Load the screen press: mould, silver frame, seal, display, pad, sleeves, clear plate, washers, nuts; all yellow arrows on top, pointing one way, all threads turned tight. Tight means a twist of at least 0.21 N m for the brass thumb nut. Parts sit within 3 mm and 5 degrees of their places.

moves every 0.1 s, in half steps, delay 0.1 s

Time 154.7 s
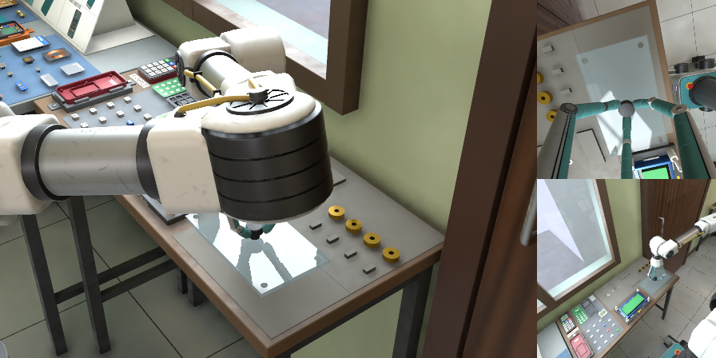C536 R496675473500600500401500516021t500483699i515509699m485509699e499580384

R449432557
R430456579
R418474596e510466609
R410488605500498500500e509470619
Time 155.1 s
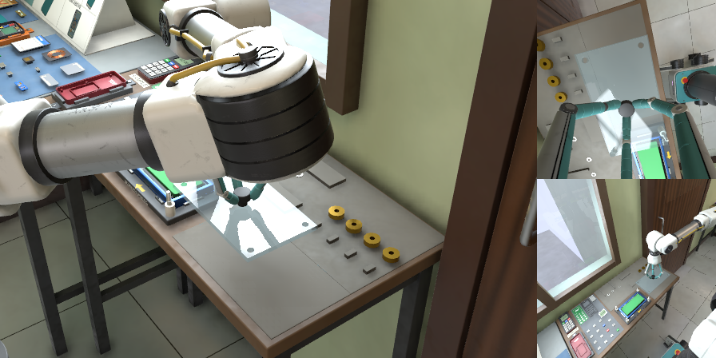C536 R488665482500600500401500516021t500483699i514509699m485509699e500573396

R407494608e503474627
R406498606e499482626
R406498606e492486627
R406498606e486492627
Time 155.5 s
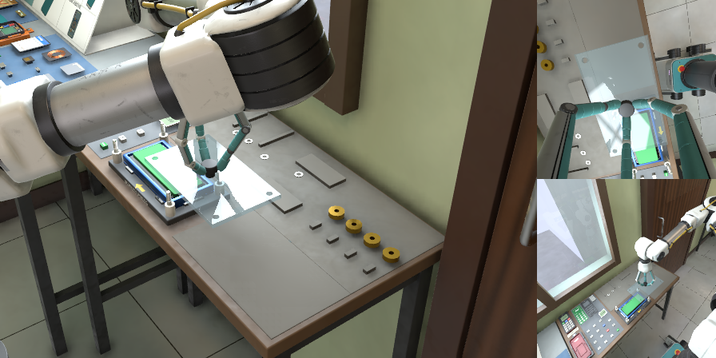C536 R474664499500600499401500515021t500483699i514509699m485509699e500569417

R408498604501498501500e479492623
R417500592i481486491m520488492e476494609
R432504577
R453510550
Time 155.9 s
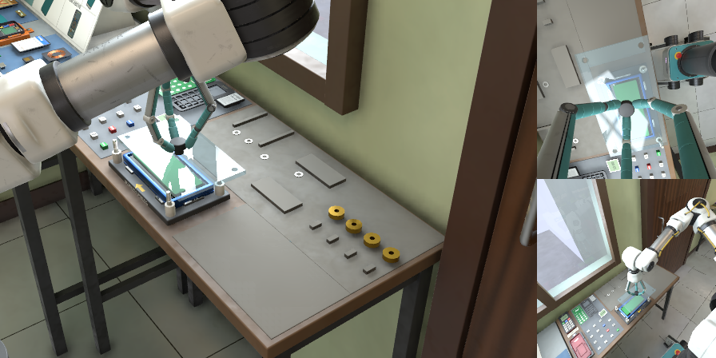C536 R460665515500600499401500515021t500483699i515509699m485509699e496567436

R472516528
hold
R493506504
hold
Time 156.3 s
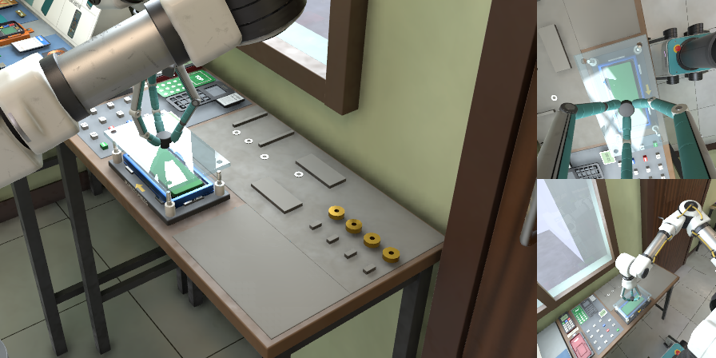C536 R456667520500600500401500515021t500483699i515508699m486509699e495569441

hold
hold
R499500501
R499502501
R499504501499502501500
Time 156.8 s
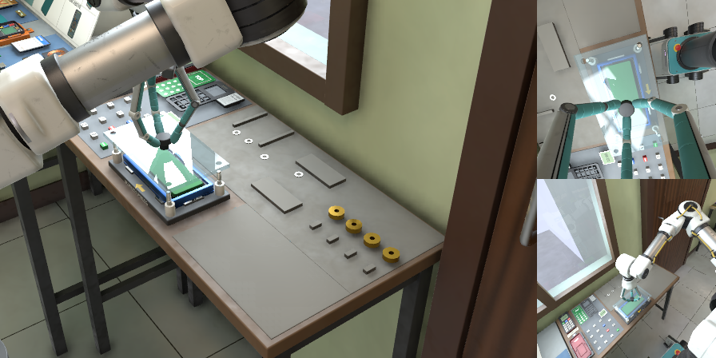C536 R456668520499600500401499515021t500483699i515508699m486509699e495569441

R499506501
R497508500
R497508500t500515495i480487491m519487492
R497508500
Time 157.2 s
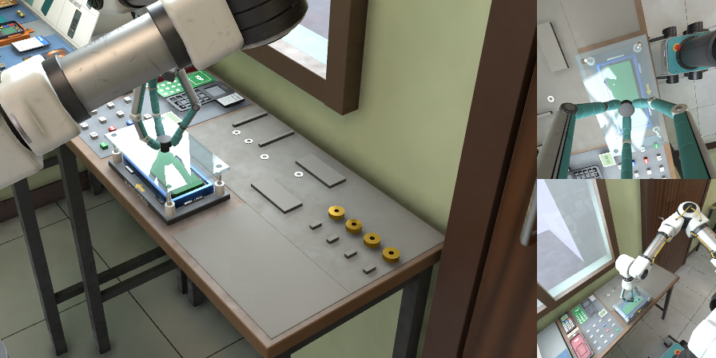C536 R456669520499600500401499515021t500483699i515508699m486509699e495570441

R497508500
R497506500
hold
hold
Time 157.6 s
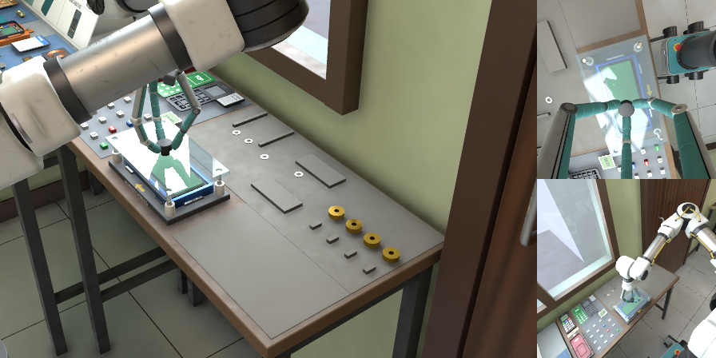C536 R456671520499600500401499515021t500483699i515508699m486509699e496571442

hold
R497506500
R497516500
R497518500
R499512501
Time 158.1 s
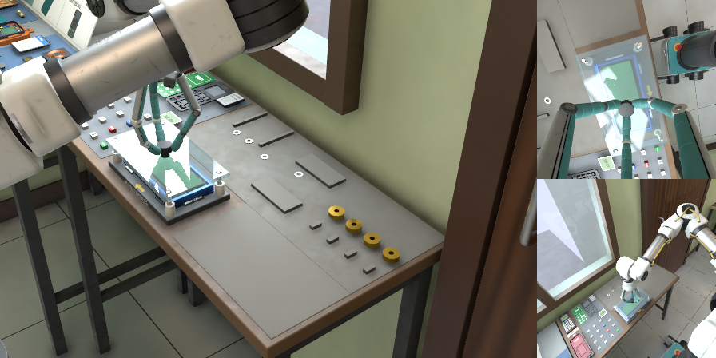C536 R456673520499600499401499515021t500483699i515508699m485509699e496572442

R497506500
R494502500
hold
R493500501
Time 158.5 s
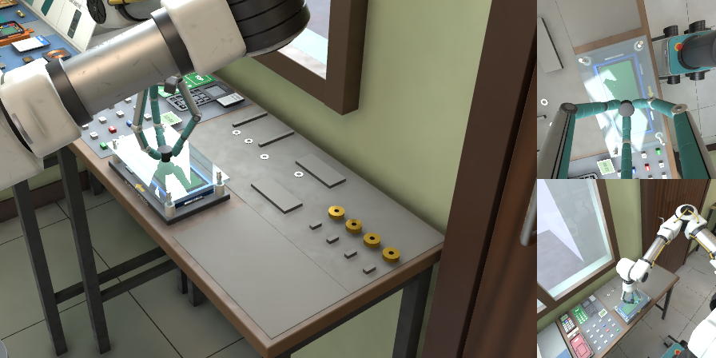C536 R456674520499600500401499515021t500483699i515508699m485509699e496573443

R496502501
R499506501
R499506501
R499506501t500512497i485490494m514490494
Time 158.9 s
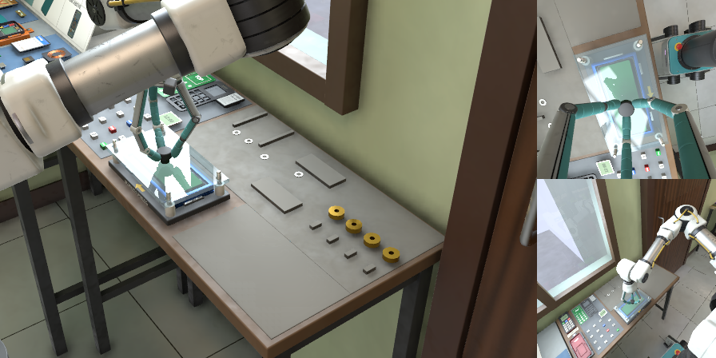C536 R456675520499600500401499515021t500483699i515508699m486509699e496574443

Rt500504499i495497498m505497498
Rt500499500i501500500m499500500
Rt500499500i501501500m499501500
Rt500498500i501501500m499501500
Rt500498500i502501500m498501500
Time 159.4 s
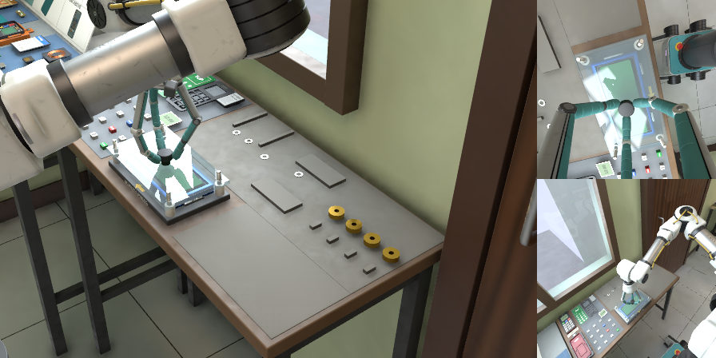C536 R456676520499600500401499515027t500480699i517510699m483510699e496574443

Rt500496500i503502500m497502500
Ri504502500m496502500
hold
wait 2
Rt500499500m499500500
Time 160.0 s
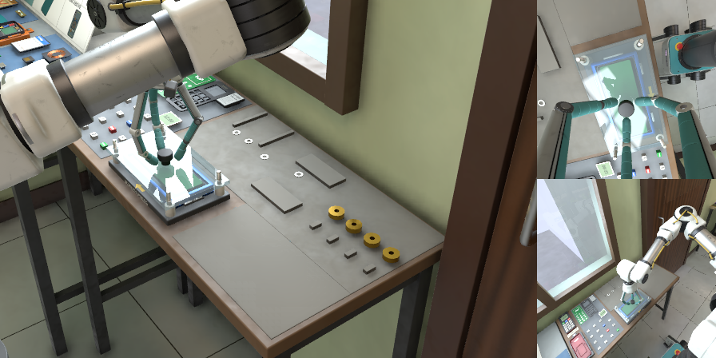C536 R456676520499600500401499515036t500475699i521512699m479512699e496574443

hold
Ri500501500
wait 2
R497488500
R500476500e497484492
R503462503
R513458507
R534470517501502499500
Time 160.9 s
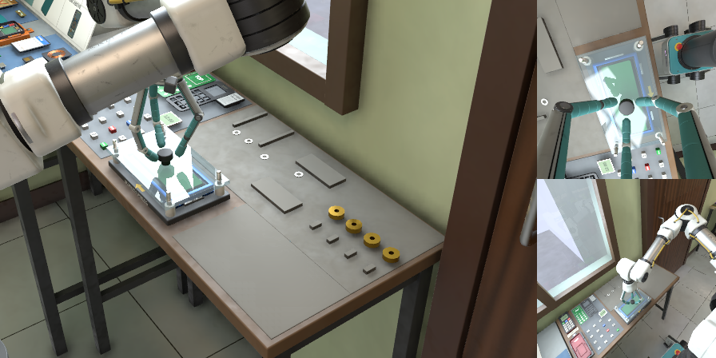C536 R456673520499600500401499515036t500475699i521512699m479512699e496571442

R557490528
R569508532500500497500
R571518534e507526507
R554524525e506520508
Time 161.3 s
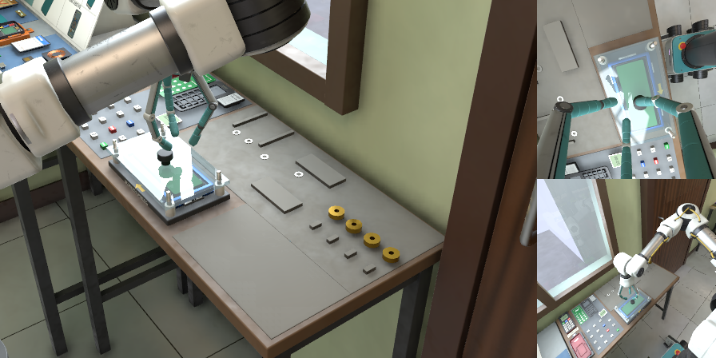C536 R465671524499600500401499516036t500475699i521512699m479512699e497574442

R533526515
R514520508
hold
hold
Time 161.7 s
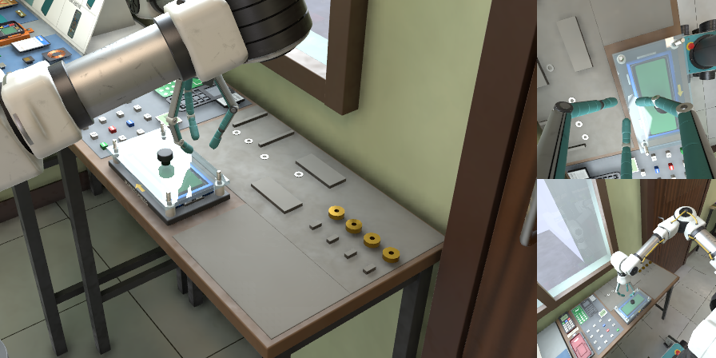C536 R471675527500600500401500516036t500475699i521512699m479512699e497576443

hold
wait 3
Rt500490503i509505503m491505503
Rt500466506i529517506m471517506
Rt500450503i548528503m452528503
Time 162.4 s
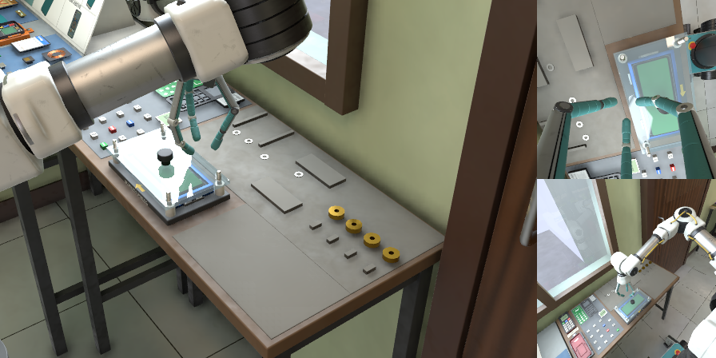C536 R471675527500600500401500516048t500469701i526515702m474515701e497576443

Rt500450498i550529497m450529497
Rt500462494i534519494m466520494
hold
hold
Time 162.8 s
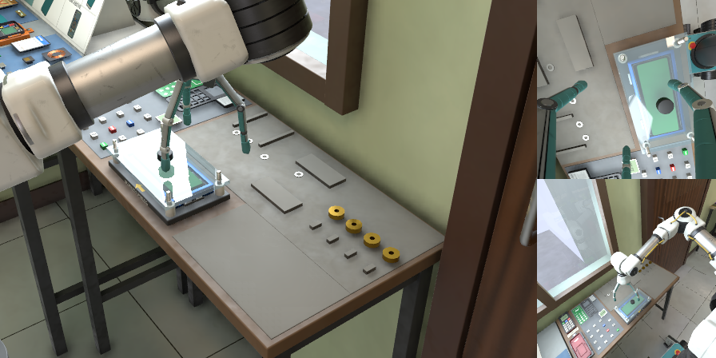C536 R471675527500600500401500516174t500408700i581547701m419547700e497576443

Rt500498500
R497496500t500504500i498499500m502499500
R497488500t500510500i493496500m507496500
R497474500t500512500i490494500m510494500
R499452501t500512500i491495500m510494500
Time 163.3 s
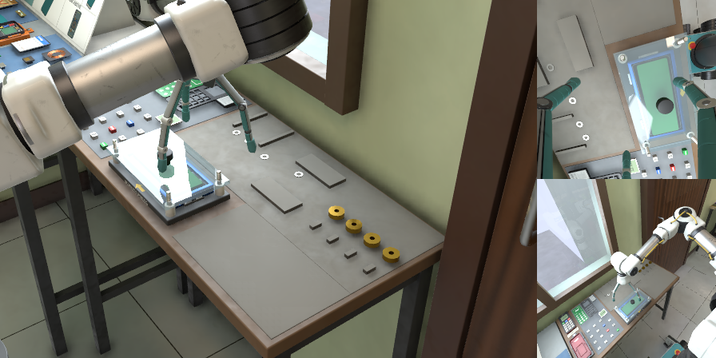C536 R471675527500600500401500516166t500411699i578545700m422545700e497575443

R499436501t500512500i491495499m509494499
R500444503500498500500t500512500i491495500m510494500
R503462503t500512500i491495500m510494500
R509486506500494500500t500512500i490494500m511494500
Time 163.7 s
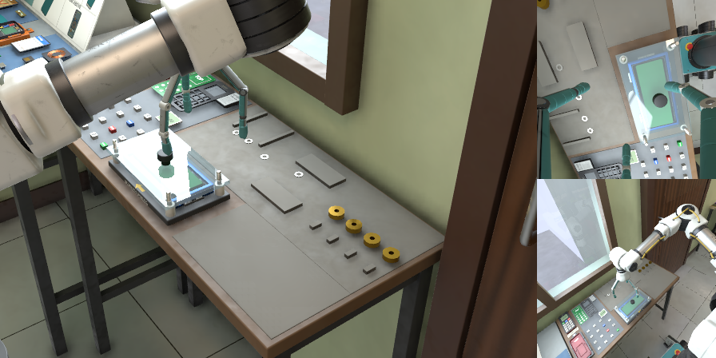C536 R472666527500600500401500515136t500427700i566538700m435537699e496572441

R511500506500494500500t500512500i490494500m510494500
R513508507500492500500t500512500i490494500m510494500
R513512507500492500500t500512500i490494500m511494500e503510503
R513514507500492500500t500512500i490494500m511494500e501508507
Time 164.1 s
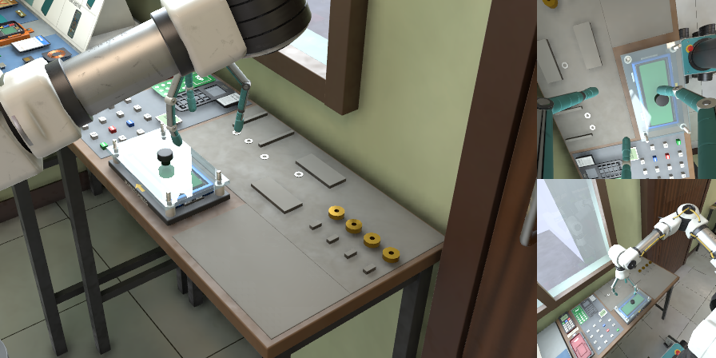C536 R474666528500600500401500512106t500443700i553531700m448530700e497573441

R513514507499492499500t500512500i490494500m511494500e501510507
R513514507499492499500t500512490i490494500m511494498e501512504
R514514508500492500500t500512480i490494494m510494488
R514512508501492499500t500512470i490494484m510494478
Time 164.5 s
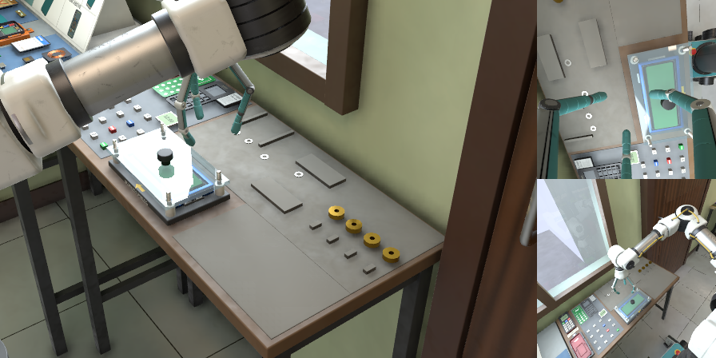C536 R476669529500600500400500507074t500460694i540523700m462522698e497574442

R514512508501492499500t500511479i490494474m510494472
R514512508501492499500t500511489i490495475m509495480
R514514508500492500500t500510497i491495484m509495490
R513514507500492500500t500506500i491495494m508496498
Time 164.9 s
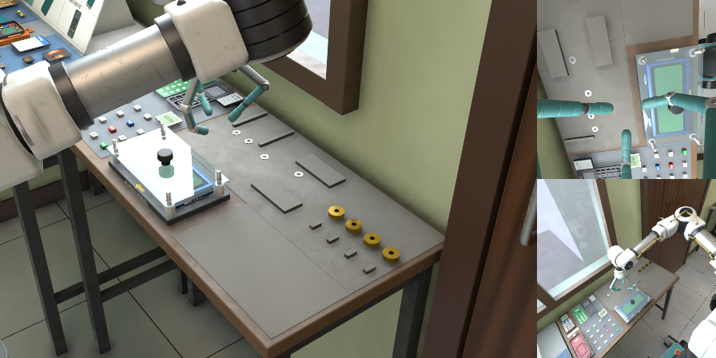C536 R479671530500600500400500503041t500475668i525515671m477513668e497576443

R513514507500492500500t500505500m505497500
R513514507500492500500t500503500i495497500m504498500
R514514508500490500500t500501499i499499499m501499499
R514514508500490500500t500504498i496498498m505497498
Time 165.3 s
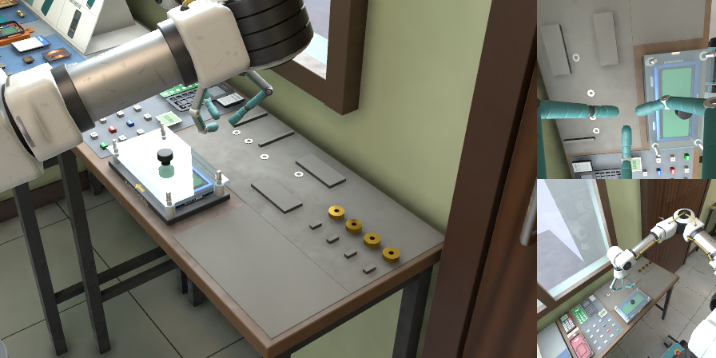C536 R481674531500600500400500498025t500482667i517510668m483510667e498579444

R514514508500492500500t500501500i498499500m501499500
R513512507500492500500t500502499i497498499m503499499
R513512507500492497500t500498501i500500501m499501501
R513512507500492497500t500499501
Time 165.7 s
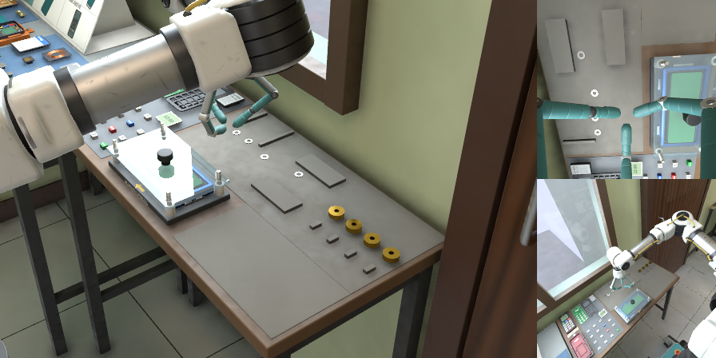C536 R484676533499600500400499493020t500484666i515508667m486508666e498581444

R513514507501492499500
R514514508500492500500
R514514508500492500500
R513512510500492500500
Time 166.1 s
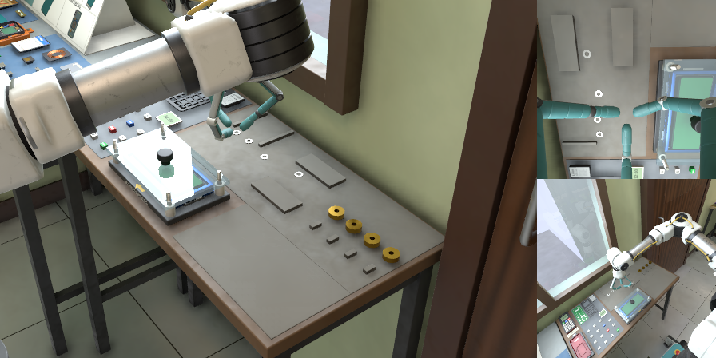C536 R487679534500600500401500489022t500483668i515509667m485509667e498583445

R511512508500492500500
R513512507500492500500
R513514507500492500500e500510506
R514514508500492500500
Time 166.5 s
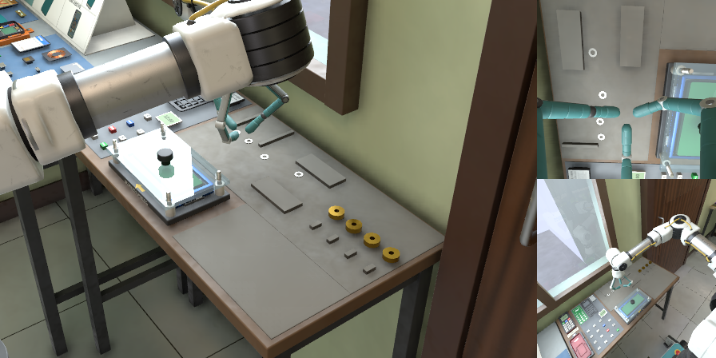C536 R489681535500600500401500484022t500483668i515509667m485509667e498585446

R513514507500490500500
R514512508501492499500
R514512508501492499500
R514512508500492497500
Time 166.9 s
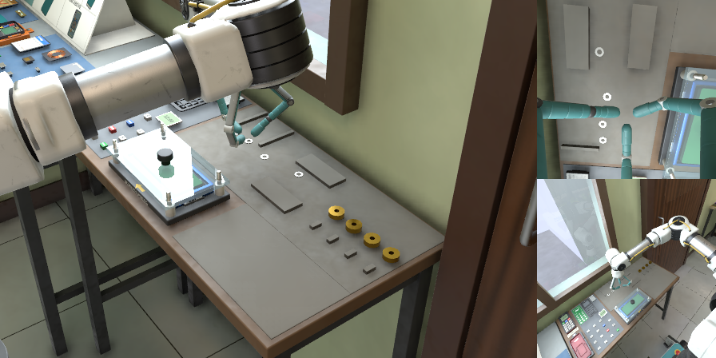C536 R492683536500600500402500480022t500483668i515509667m485509667e498587447

R513514507499492499500
R514514506500492500500
R514514506500492500500
R514514508500492500500
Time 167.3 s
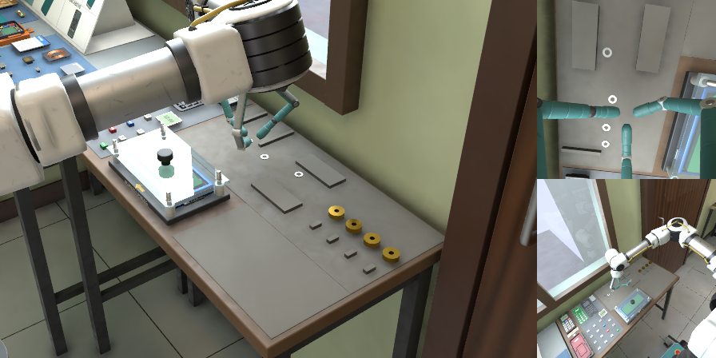C536 R494686537500600500403500475022t500483668i515509667m485509667e498589448

R514512508500492500500
R514512508500490500500
R513512507
R513514507501492499500
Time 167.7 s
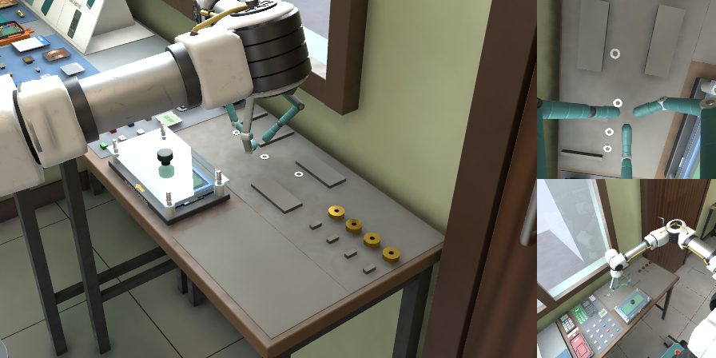C536 R497688538500600500404500471022t500483668i515509667m485509667e498591450

R511514508501492499500
R510514507499492499500
R509514506499494499500
R506518503
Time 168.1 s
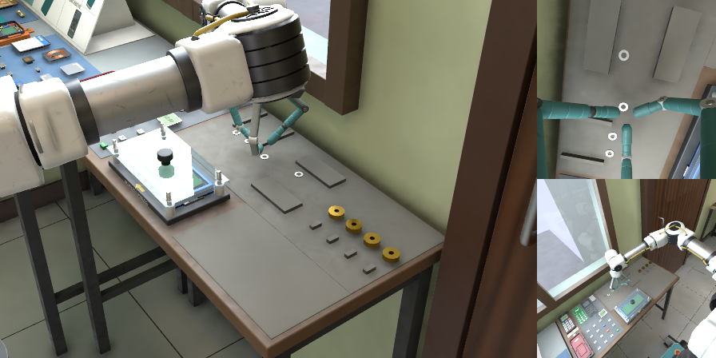C536 R499691540500600500406500466022t500483668i515509667m485509667e498593451

R504522501500498500500e499512504
hold
R499508501
hold
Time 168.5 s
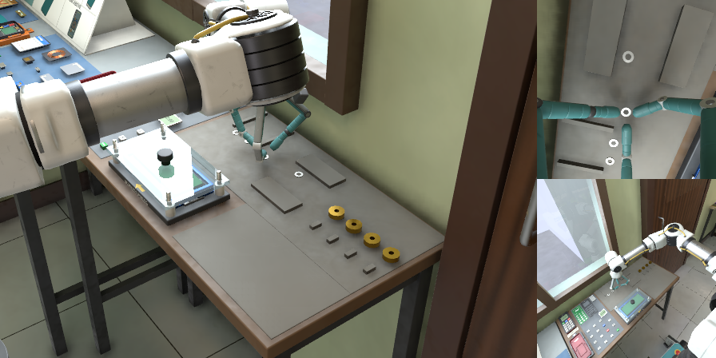C536 R500694540500600500406500465022t500483668i515509667m485509667e498595451

hold
hold
R497508500
R496516501
